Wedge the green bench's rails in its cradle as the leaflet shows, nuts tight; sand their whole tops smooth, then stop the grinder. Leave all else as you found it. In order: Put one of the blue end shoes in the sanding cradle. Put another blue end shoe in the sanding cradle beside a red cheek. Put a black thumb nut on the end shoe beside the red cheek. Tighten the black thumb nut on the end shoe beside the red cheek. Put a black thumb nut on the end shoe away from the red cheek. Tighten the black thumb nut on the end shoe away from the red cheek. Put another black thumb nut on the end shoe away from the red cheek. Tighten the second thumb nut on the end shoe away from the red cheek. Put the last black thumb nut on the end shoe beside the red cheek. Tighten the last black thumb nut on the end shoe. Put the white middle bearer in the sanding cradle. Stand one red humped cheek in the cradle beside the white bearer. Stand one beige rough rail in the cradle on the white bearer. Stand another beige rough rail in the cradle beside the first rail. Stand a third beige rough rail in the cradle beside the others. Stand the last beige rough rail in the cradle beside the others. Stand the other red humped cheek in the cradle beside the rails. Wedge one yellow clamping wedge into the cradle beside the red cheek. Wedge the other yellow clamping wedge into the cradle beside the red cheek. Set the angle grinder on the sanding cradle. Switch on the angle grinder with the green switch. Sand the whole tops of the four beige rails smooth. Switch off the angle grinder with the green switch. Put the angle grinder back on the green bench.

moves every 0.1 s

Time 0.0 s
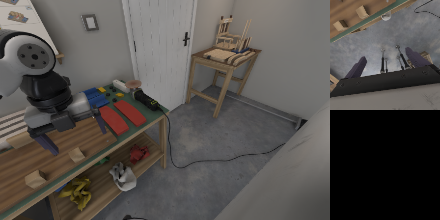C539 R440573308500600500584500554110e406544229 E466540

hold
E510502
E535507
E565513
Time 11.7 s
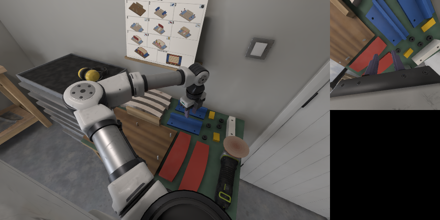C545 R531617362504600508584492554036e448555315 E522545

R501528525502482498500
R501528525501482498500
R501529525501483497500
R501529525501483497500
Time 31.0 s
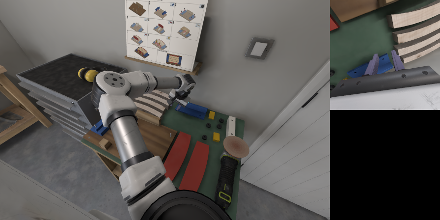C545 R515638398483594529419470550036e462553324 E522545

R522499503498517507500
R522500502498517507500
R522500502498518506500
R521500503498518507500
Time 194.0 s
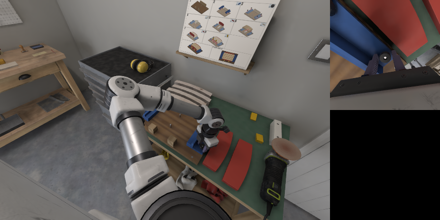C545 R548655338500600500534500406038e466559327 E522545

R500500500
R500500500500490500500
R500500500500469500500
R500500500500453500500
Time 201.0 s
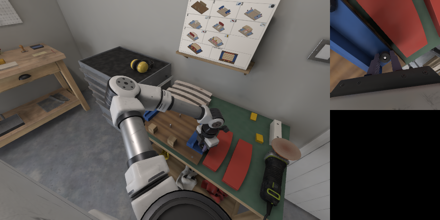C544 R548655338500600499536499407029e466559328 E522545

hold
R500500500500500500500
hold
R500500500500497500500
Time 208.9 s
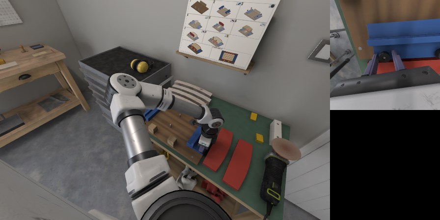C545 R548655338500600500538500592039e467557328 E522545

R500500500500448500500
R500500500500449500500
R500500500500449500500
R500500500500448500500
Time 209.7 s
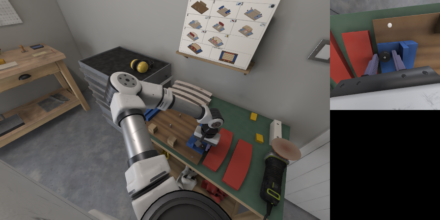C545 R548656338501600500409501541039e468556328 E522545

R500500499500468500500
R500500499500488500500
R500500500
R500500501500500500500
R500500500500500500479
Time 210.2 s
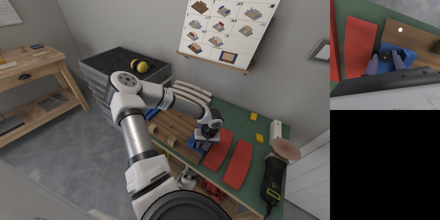C545 R548656338501600500401501513039e468555328 E522545

hold
R500500500
hold
R500500500500502500500
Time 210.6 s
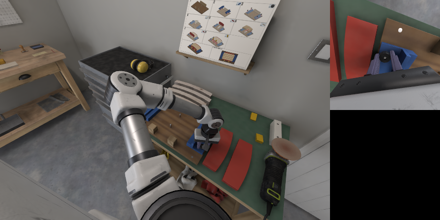C545 R548656338501600500401501513029e468555328 E522545

R500500500500519500500
R500500500500539500500
R500500500500550500500
R500500500500552500500
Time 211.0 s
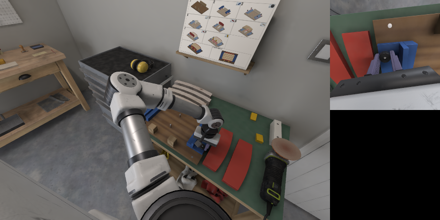C545 R548656338500600500418500557029e468556328 E522545

R500500500500552500500
R500500500500551500500
R500500501500551500500
R500500501500552500500
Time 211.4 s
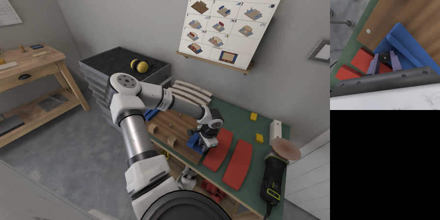C545 R548656338500600500481500598029e467557328 E522545

R500500501500552500500
R500500501500552500500
R500500501500552500500
R500500501500551500500
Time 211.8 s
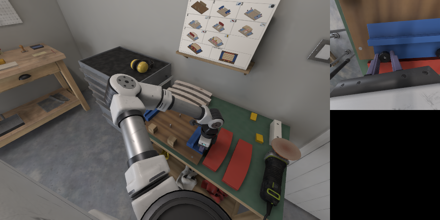C544 R548656338500600500556500583029e467557328 E522545

R500500501500551500500
R500500501500552500500
R500500501500552500500
R500500501500552500500
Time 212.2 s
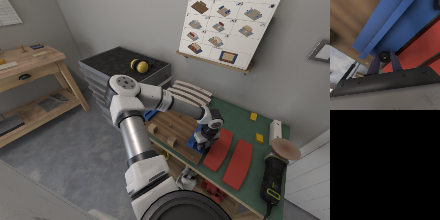C544 R548656338500600500598500521029e467558328 E522545

R501500501500552500500
R501500501500551500500
R501500501500551500500
R501500501500552500500
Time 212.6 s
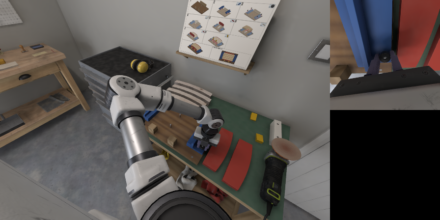C544 R548656338500600500585500447029e467559328 E522545

R501501501500552499500
R501501501500549499510
R501500501500532500509
R501500501500513500500
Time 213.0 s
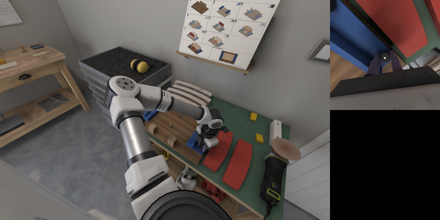C544 R548656338500600500535500406029e467559328 E522545

hold
hold
hold
R500500500500497500500
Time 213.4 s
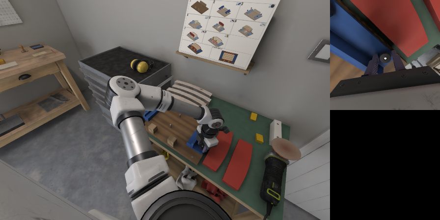C545 R548656338500600500532500405038e467559328 E522545

R500500500500480500500
R500500500500461500500
R500500500500451500500
R500500500500449500500
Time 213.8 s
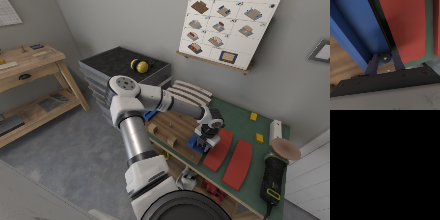C545 R548656338500600500573500431038e467559328 E522545

R500500500500448500500
R500501499500448500500
R500501499500449500500
R500500500500449500500
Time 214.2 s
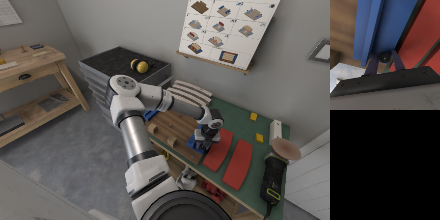C545 R548656338500600500600500502038e467558328 E522545

R500500500500449500500
R500500500500448500500
R500500500500448500500
R500500500500449500500
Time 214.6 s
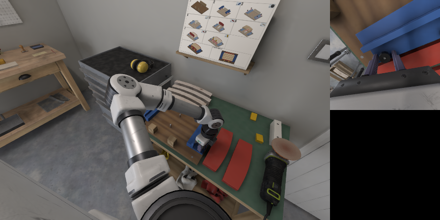C545 R548656338500600500570500571038e467557328 E522545

R500500500500449500500
R500500501500448500500
R500500501500448500500
R500500500500449500500
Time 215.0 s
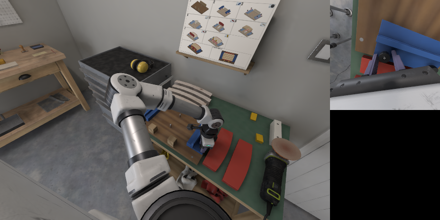C545 R548656338500600500501500600038e468557328 E522545

R500499500500449500500
R500499500500449500500
R500500500500448500500
R500501500500448500500
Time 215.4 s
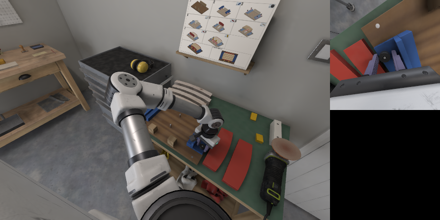C545 R548656338500600500439500579038e468556328 E522545

R500500500500449500500
R500500500500451500500
R500500499500468500500
R500500500500488500500
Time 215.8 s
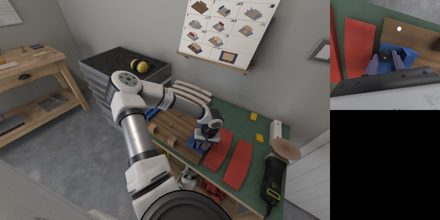C545 R548656338501600500401501516038e469555328 E522545

hold
hold
R500500500500500500480
hold
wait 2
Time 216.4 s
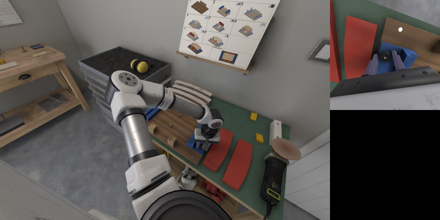C545 R548656338501600500401501514033e469555328 E522545

hold
hold
R500500499500502500500
R500500499500519500500
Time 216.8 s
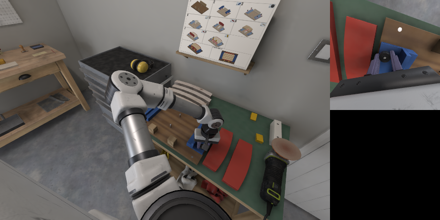C545 R548656338500600500402500518029e469555328 E522545

R500500499500539500500
R500500500500550500500
R500500500500552500500
R500500500500551500500
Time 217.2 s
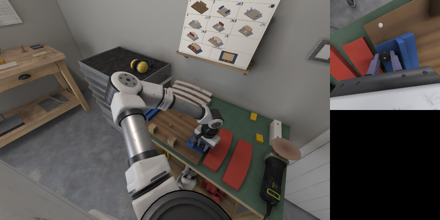C545 R548656338500600500439500579029e468556328 E522545

R500500500500551500500
R500500500500552500500
R499500500500552500500
R499500500500551500500
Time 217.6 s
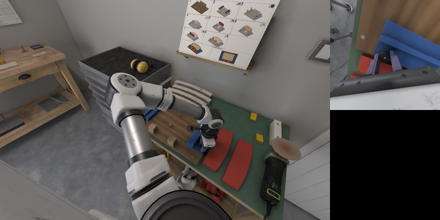C545 R548656338500600500501500600029e468557328 E522545

R499500501500551500500
R499500501500552500500
R499500501500552500500
R500500501500551500500
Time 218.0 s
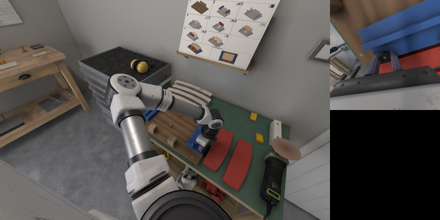C544 R548656338500600500577500564029e467557328 E522545

R500500502500551500500
R500500502500551500500
R500500502500552500500
R500500502500552500500
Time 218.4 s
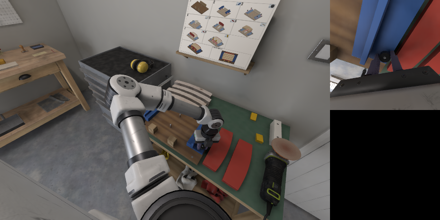C544 R548656338500600499600500492029e467558328 E522545

R500500502500551500500
R501500502501551499500
R501500502501552499500
R501500502500552499500e498505500
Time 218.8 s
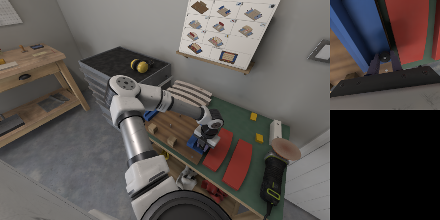C544 R548656338500600500566500425029e467558328 E522545

R501500502500549500510
R502500502500532499509
R502500501500512499500
hold
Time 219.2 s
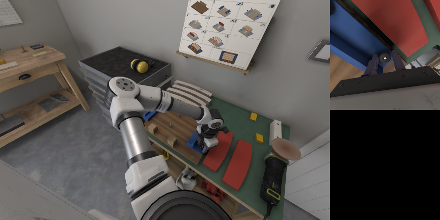C545 R548656338500600499533499406039e466560328 E522545

R500500500500498500500
R500500500500481500500
R500500500500461500500
R500500500500450500500
